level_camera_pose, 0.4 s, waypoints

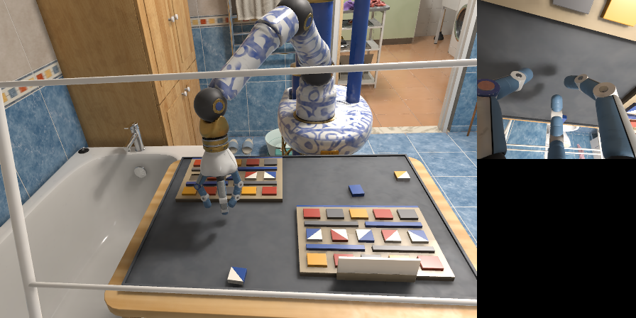R -80 530 658, 2 98 -19, 92 -9 -39, 42, tips 0 -45 147, 18 10 146, -18 11 146. Base. Camera 593, -4 52 85, 100 8 0
R480632414502598481592491461042t500500500i500500500m500500500 B500500500

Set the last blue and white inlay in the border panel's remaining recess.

R485633374495594466576482438042
